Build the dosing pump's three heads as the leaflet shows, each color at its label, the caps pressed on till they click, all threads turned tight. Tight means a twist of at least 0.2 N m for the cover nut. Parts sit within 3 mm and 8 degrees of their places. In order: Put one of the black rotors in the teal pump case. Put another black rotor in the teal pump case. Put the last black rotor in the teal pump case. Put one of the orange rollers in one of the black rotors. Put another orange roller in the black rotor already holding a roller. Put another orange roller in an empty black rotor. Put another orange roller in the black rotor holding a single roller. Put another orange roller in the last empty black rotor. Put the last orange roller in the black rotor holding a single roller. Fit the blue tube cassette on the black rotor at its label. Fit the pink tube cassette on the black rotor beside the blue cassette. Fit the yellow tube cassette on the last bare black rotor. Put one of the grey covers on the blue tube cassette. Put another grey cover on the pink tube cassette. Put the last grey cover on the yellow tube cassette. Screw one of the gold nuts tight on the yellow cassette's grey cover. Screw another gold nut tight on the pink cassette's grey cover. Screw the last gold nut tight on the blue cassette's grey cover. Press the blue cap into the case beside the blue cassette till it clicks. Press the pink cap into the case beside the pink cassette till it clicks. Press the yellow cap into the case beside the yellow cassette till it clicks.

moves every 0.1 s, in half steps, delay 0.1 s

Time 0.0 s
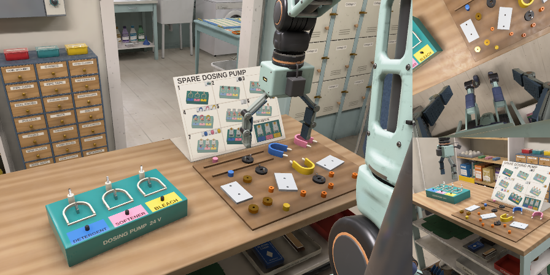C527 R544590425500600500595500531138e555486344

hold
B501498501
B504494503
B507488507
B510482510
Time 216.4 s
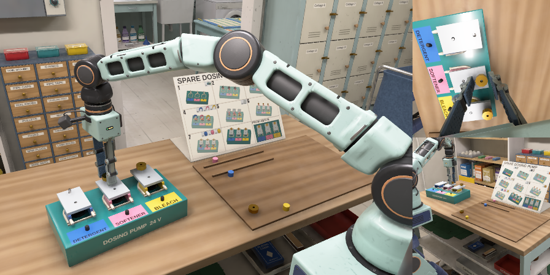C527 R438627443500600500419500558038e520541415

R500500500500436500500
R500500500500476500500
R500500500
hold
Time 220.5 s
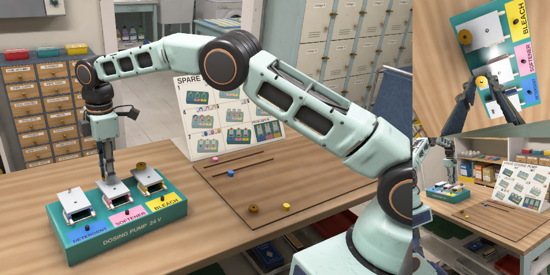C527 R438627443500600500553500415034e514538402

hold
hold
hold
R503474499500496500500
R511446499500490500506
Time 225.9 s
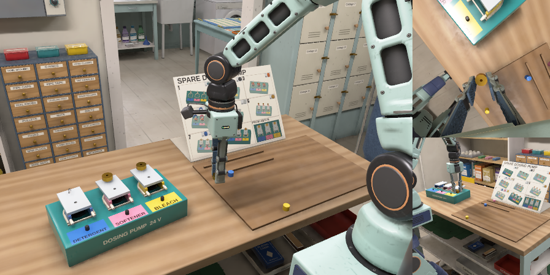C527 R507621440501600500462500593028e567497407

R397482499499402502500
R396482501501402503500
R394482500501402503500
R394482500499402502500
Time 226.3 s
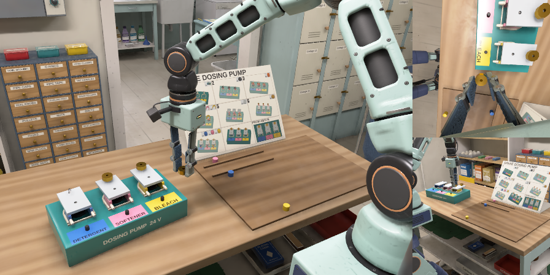C527 R484617440501600500410501543028e558507416

R394482500499402502500
R397484499501406503500
R397484499501410503500
R397490499501414503500
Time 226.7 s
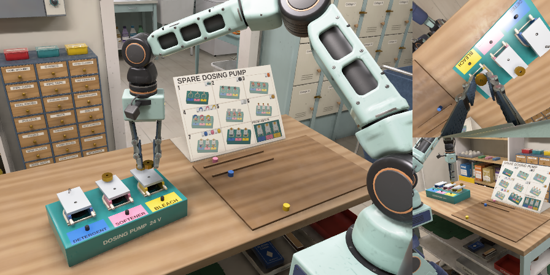C527 R461613440501600500404501473028e544521423

R403496501501420503500
R418508500501426503500
R439520500501436503500
R461528502501456503500
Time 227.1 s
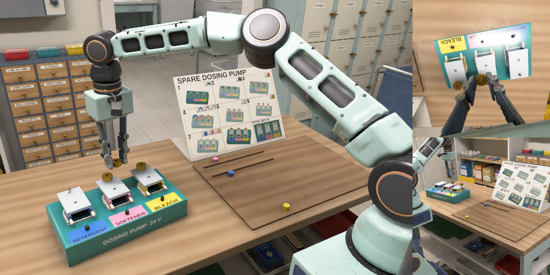C527 R444615440501600500433500426028e529536421

R481526500501476503500
R494516500
hold
R500498500500500500500
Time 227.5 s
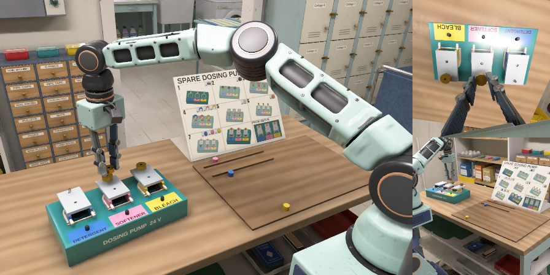C527 R441619440500600500441500419028e527539421

R500498500
hold
B500501500
B499505500
B499511500
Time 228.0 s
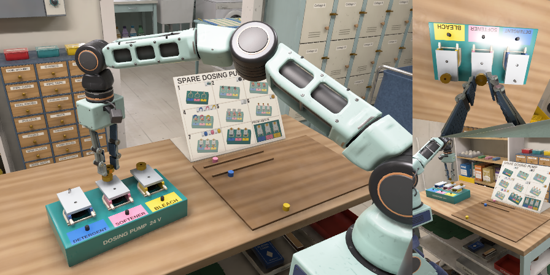C527 R441618440500600500441500419028e526539421

B499519500
B498526499
B497530499
B497532500
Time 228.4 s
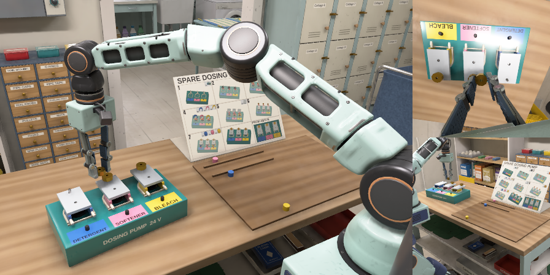C527 R433618435500600500441500419028e518539415

B498530500
B498527500
B498521500
B499514500
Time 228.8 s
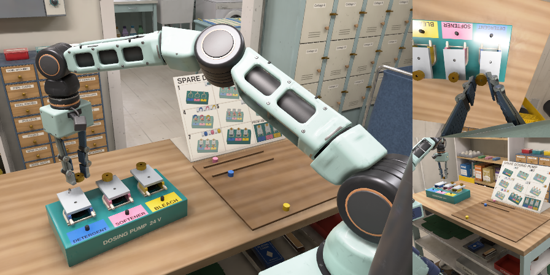C527 R423619428500600500441500419028e507539409

hold
hold
hold
hold
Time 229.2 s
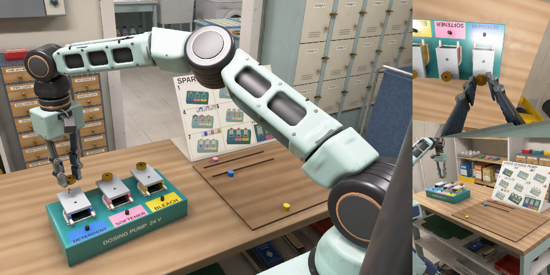C527 R421618427500600500441500419028e506539408

hold
hold
R499512497
R497522495
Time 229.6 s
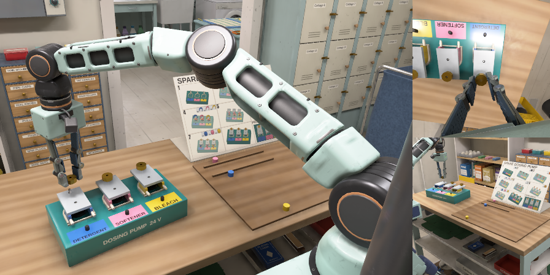C527 R421619427500600500441500419028e506539408

R499518496
hold
hold
hold
